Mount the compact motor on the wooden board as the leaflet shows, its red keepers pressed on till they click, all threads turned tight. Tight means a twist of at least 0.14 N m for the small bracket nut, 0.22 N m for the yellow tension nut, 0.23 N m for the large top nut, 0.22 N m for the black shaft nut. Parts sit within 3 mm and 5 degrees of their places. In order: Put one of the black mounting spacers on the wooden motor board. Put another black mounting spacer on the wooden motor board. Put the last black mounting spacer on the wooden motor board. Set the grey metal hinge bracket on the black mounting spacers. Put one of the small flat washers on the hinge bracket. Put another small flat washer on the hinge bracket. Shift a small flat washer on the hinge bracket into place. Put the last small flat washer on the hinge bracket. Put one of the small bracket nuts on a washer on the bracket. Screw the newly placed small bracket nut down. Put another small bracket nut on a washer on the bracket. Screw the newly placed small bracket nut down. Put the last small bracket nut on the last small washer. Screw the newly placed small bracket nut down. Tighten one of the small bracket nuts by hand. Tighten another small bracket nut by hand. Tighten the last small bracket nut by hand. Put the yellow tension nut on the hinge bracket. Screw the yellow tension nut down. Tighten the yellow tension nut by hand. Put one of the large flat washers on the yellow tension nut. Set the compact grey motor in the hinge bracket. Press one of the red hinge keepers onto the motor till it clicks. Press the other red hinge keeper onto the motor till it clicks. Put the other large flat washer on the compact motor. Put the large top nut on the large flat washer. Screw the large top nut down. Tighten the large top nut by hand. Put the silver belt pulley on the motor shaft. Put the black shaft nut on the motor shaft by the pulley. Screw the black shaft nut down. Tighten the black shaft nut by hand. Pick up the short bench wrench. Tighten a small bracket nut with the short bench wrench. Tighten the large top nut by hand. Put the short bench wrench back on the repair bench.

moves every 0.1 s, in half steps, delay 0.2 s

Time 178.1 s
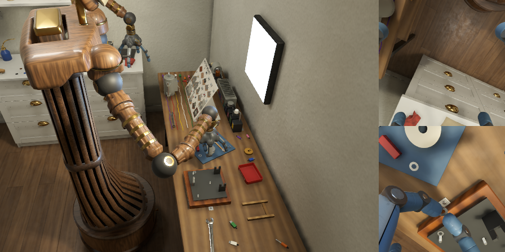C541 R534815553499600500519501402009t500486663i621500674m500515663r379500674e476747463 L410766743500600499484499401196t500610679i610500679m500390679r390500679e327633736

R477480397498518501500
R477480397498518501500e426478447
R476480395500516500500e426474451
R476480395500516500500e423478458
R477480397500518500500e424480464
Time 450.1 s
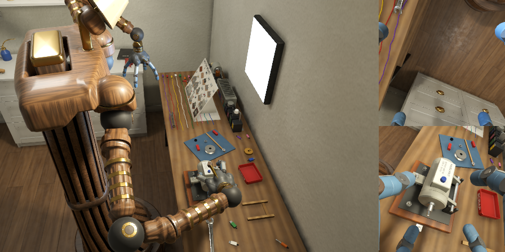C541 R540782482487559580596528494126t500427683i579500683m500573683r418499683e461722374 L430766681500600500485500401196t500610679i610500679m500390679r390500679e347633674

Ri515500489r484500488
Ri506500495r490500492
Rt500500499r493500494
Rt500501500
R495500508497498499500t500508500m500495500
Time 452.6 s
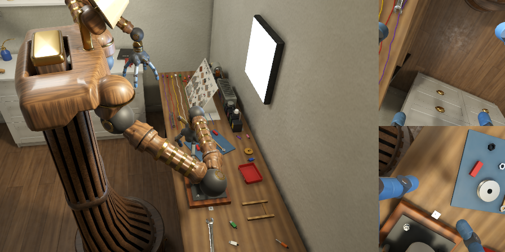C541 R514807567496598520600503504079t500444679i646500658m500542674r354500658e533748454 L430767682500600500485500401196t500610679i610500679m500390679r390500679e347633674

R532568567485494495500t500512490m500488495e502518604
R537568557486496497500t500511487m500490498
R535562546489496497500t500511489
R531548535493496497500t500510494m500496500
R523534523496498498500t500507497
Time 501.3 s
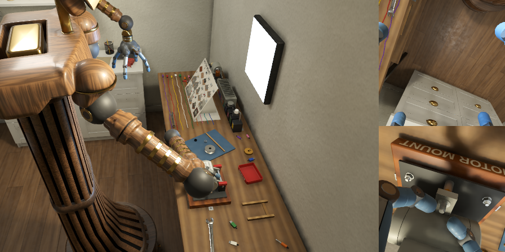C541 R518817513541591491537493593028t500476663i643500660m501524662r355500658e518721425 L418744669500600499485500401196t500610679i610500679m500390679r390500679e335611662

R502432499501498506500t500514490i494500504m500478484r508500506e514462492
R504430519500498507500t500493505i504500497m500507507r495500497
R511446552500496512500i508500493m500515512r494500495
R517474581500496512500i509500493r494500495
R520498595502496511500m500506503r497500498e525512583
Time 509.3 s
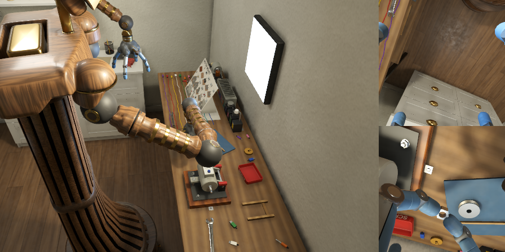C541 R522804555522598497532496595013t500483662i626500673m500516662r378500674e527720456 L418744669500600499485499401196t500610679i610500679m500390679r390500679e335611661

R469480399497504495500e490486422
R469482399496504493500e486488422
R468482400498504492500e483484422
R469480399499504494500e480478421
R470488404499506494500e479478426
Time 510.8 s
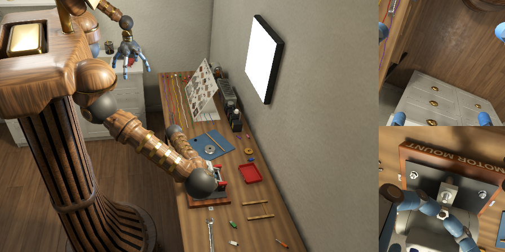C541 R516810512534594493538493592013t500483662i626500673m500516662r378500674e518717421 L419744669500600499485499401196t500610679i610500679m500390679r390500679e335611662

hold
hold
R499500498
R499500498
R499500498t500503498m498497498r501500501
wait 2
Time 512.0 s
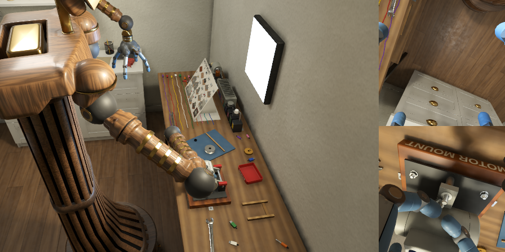C541 R517812513538592492537493592008t500486660i626500673m499514660r379500675e518718423 L418744669500600499485500401196t500610679i610500679m500390679r390500679e335611662

R501514497t500502503m501499503
R498512497t500503502m500498503
R498508497t500505500m500496500
R501504497t500505500m500495500
Rt500505500m500495500
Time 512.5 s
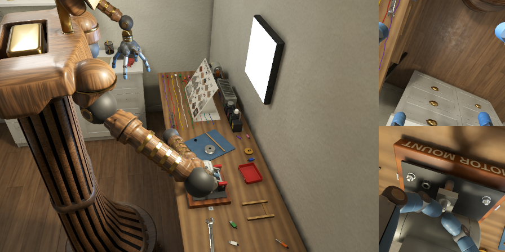C541 R517816513541591490537493593004t500489663i644500660m500512663r355500658e518721425 L418744669500600499485500401196t500610679i610500679m500390679r390500679e335611662

Rt500501498m500498498
Rt500503495i499500501m500495495r503500502
R498498497t500503496i497500502m500496496r504500503
R492486495t500502500i499500501m500499500r500500501
R488476496t500499503i502500498m500502503
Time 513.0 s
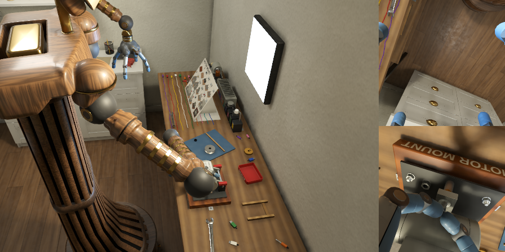C541 R517816513541591490537493593000t500490662i643500660m500509661r358500660e518721425 L419744669500600499485499401196t500610679i610500679m500390679r390500679e335611662

R489470497503496501500t500493502i503500497m500507502r497500498
R493468492504490502500t500489500i502500498m500512501
R502474476506482506500t500486499m500515500
R506484456509476506500t500484499i505500496m500517500r499500499
R507496435511472507500t500485502m500518504
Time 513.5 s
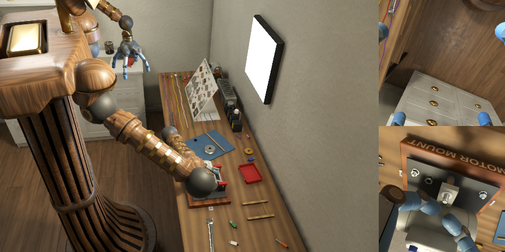C541 R515809511540592496530491595020t500480664i642500661m500520663r355500658e518715419 L418744670500600499485499401196t500610679i610500679m500390679r390500679e335611662

R509504422513468506500t500485509m500518512e465408395
R510508417515468505500t500483515i501500499m500518515e458400399
R510510419515468505500t500484512m500515511e449406405
R509516429514468503500e451422422
R508526444515468502500m500504501e444454435
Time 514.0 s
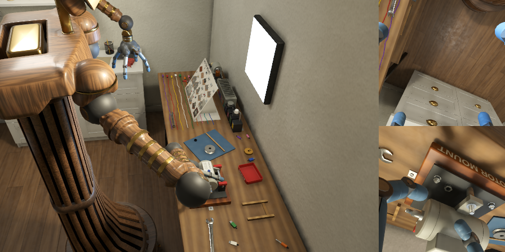C541 R518810492533593517503481598075t500453678i646500657m500547678r354500658e508691393 L418744669500600499485500401196t500610679i610500679m500390679r390500679e335611661

R504540465514472501500e443500448
R501548483512478500500e464520471
R499540494509484499500e481522488
R501526497506488499500e488518496
R497514499
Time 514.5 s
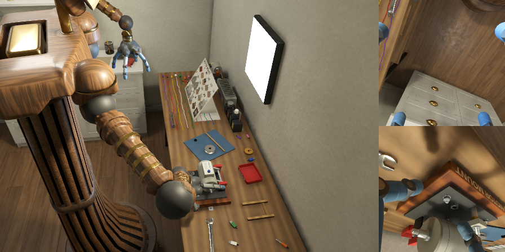C541 R519820485527590535480470593083t500449679i646500657m500551679r354500658e497689382 L418744669500600500485500401196t500610679i610500679m500390679r390500679e335611662

hold
hold
R499498498
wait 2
R500500500
R503504505
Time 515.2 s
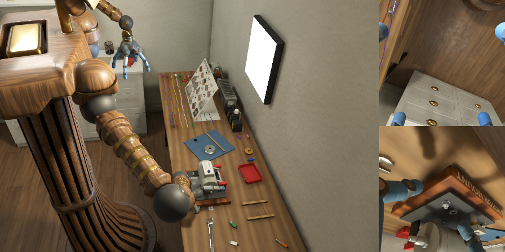C541 R519822484526589536477469592083t500449679i646500657m500551679r354500658e496691381 L419744669500600500485500401196t500610679i610500679m500390679r390500679e335611662

R509508511
R513512513
R513514513
R513512513
R509508511
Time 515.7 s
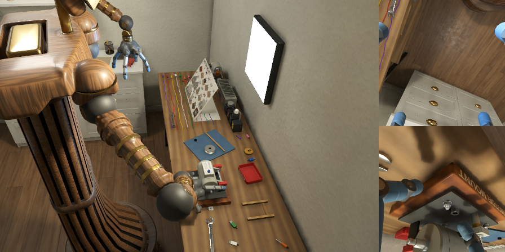C541 R522825487526590536477469592083t500449679i646500657m500551679r354500658e498693384 L419744669500600500485500401196t500610679i610500679m500390679r390500679e335611662

R506504506
hold
hold
hold
R505506501
R512512504
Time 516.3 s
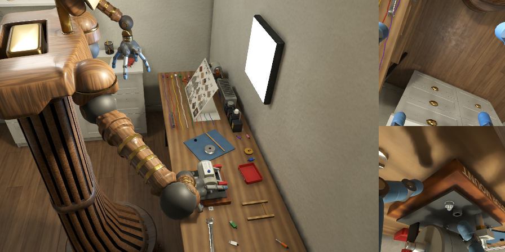C541 R523826489526589536477469592083t500449679i646500657m500551679r354500658e500695386 L419744669500600500485500401196t500610679i610500679m500390679r390500679e335611662

R510512505
R507512503
R503512501
R497510499
R490506495
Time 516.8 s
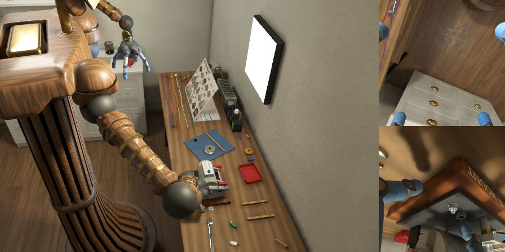C541 R526830490526589536477469592083t500449679i646500657m500551679r354500658e501697388 L419744669500600500485500401196t500610679i610500679m500390679r390500679e335611662

R486502492
R483500492
R482498490
R484498489
R485500490
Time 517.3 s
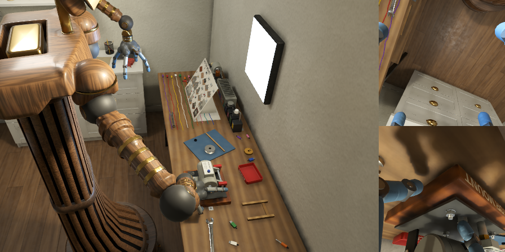C541 R523831489526589536477469592083t500449679i646500657m499551679r354500658e498699386 L419744669500600500485500401196t500610679i610500679m500390679r390500679e335611662

R488500491e483506487
R488500488e476510484
R488500488e477510486
R489500490e481508488
R493498492
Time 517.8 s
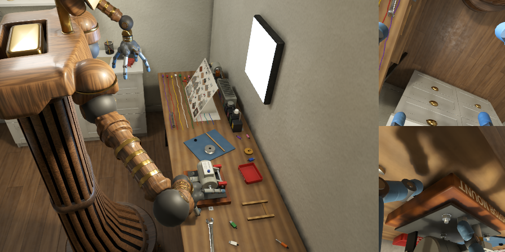C541 R520831486526589536477469592083t500449679i646500657m499552679r354500658e493700382 L419744669500600500485500401196t500610679i610500679m500390679r390500679e335611662

R496498498m501500500
hold
hold
hold
R502500492
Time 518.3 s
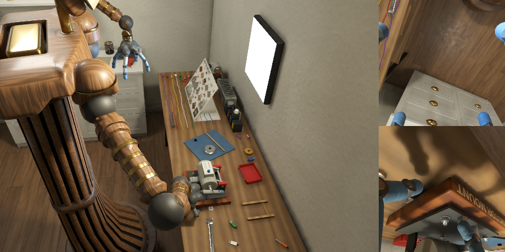C541 R519831485526589536477469592083t500449679i646500657m500552679r354500658e491701381 L419744669500600500485500401196t500610679i610500679m500390679r390500679e336611662

R505500485
R506500480e492492491
R504500479e487496489
R504500479e486496488
R502500480e486496488
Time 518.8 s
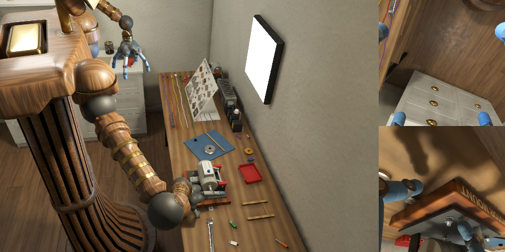C541 R520831482526589536477469592084t500449679i646500657m500552679r354500658e490699379 L419744669500600500485500401196t500610679i610500679m500390679r390500679e335611662

R501500478e487496489
R502498480m500499499e492490491
R500492488m501497499e497490495
R499484498m501497499
R498482501m500499500
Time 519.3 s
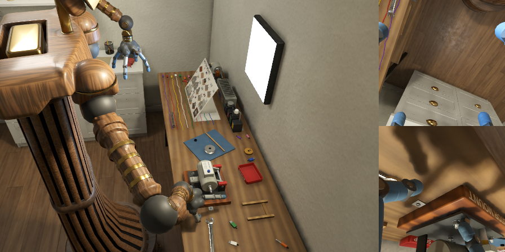C541 R521830478526589537477469592085t500449679i646500657m499554679r354500658e486698376 L418744669500600500485500401196t500610679i610500679m500390679r390500679e335611662

R497484502
R497488502
hold
hold
hold
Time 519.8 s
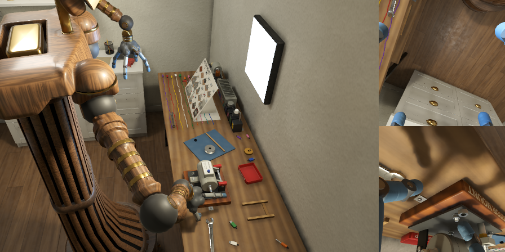C541 R521827478526589536477469592083t500449679i646500657m500552679r354500658e487695376 L419744669500600500485500401196t500610679i610500679m500390679r390500679e336611662

R498498501499500498500t500506499m500495500
R499496505498502497500t500512492m500489494
R498496508497502495500t500512490m500489492
R496496509497502495500t500510489m500490489
R496498509499502494500t500511491m500489490
R496498509499502494500t500510494m500488493
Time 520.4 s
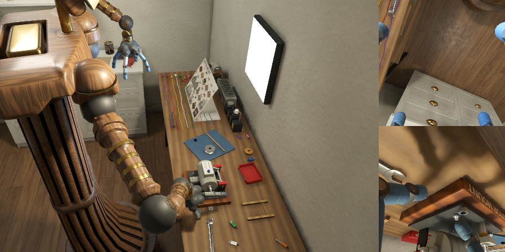C541 R521826479528589535477471593062t500460672i646500657m500542673r354500658e486697375 L419744669500600500485500401196t500610679i610500679m500390679r390500679e336611662

R496498512496502493500m500489496
R496498512496502493500
R497498511495502491500t500502500m500494499
R496498512495504491500t500503500
R496500512495504491500t500504500
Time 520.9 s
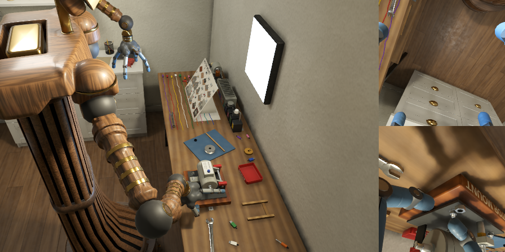C541 R520826482534589532477475594034t500472663i646500657m500526663r354500658e482703376 L419744669500600500485500401196t500610679i610500679m500390679r390500679e336611662

R497500514495502491500t500502500m500499500
R497502514496502493500t500505497i497500502m500494496r502500502
R495502515496504493500t500502500i500499500m500499500r500500499
R496502512495504491500t500504498i498500502m500494497r502500502
R496502512495502491500t500499501i502500499m500503502r499500499
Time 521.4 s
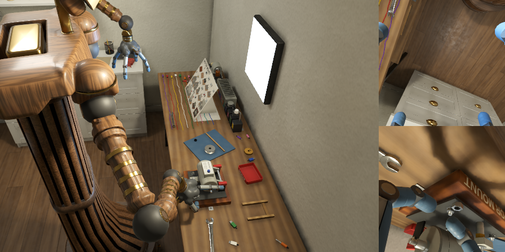C541 R520826486542587526479482596022t500478662i644500659m500520661r355500658e479714378 L419744669500600500485500401196t500610679i610500679m500390679r390500679e336611662

R496502512496502493500t500499501m500503502r496500496
R496500512496502493500r497500497
R496502509496502493500r497500497
R496504509498502492500i502500498
R496504509496504493500r496500496
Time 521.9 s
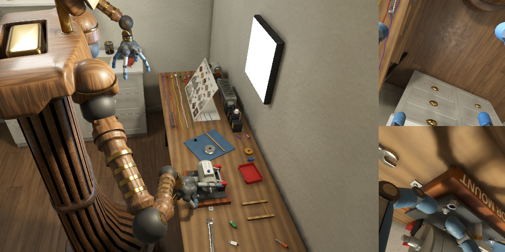C541 R519827489548585521479487597024t500478663i644500659m500522663r357500660e478721382 L419744669500600500485500401196t500610679i610500679m500390679r390500679e336611662

R496504509497504495500
R497504507497502495500i503500497e486526508
R498504504e480526505
R499500503498500497500
hold
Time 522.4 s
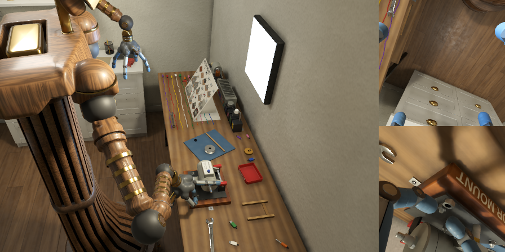C541 R519828491553583518481491598025t500478663i644500660m500522663r357500660e475728384 L419744669500600499485500401196t500610679i610500679m500390679r390500679e336611662

R497500499
hold
hold
hold
R499506498e481512500
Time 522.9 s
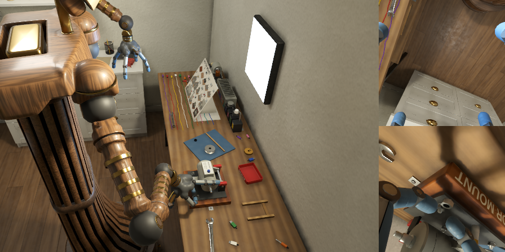C541 R519828492554583517481492598025t500478663i644500660m500522663r357500660e474729384 L419744669500600500485500401196t500610679i610500679m500390679r390500679e336611662

R499514498e464524498
R499518498e458530500
R499516498503502501500e461526501
Re477516500
R499502498500500500500
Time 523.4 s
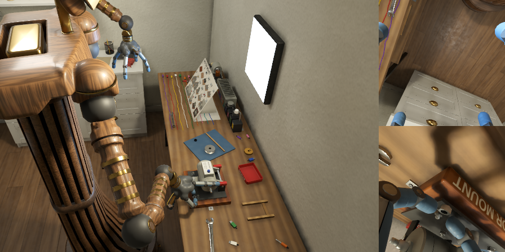C541 R519832492554583517482492598025t500478663i644500660m500522663r357500660e466735384 L418744669500600499485500401196t500610679i610500679m500390679r390500679e336611662

hold
Rt500503500i502500498m500497500r497500497
Rt500505500m500495500
Rt500501500m500495500
Rt500499500m500495500
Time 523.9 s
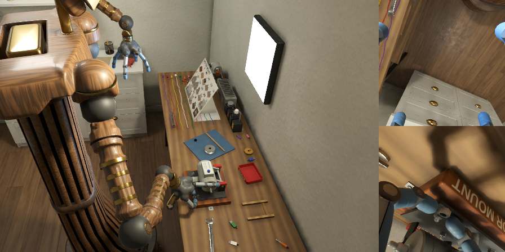C541 R519832492554583517482492598021t500479663i643500660m500520663r357500661e465736384 L419744669500600500485500401196t500610679i610500679m500390679r390500679e336611662

Rt500499499m500495500
Rm500495500
Rm500495500
Rm500495500
Rt500502499m501499499
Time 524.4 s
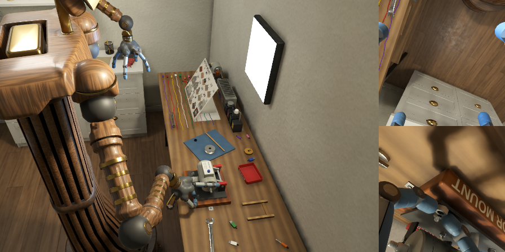C541 R519832492554583517482492598016t500478663i643500661m500514663r358500661e465736384 L418744669500600500485500401196t500610679i610500679m500390679r390500679e336611662

Rt500504497i501500499m501497496r499500499
Ri496500503m501496496r503500503
Rt500504498i494500505m500496497r505500504
Rt500503499m500498499
hold
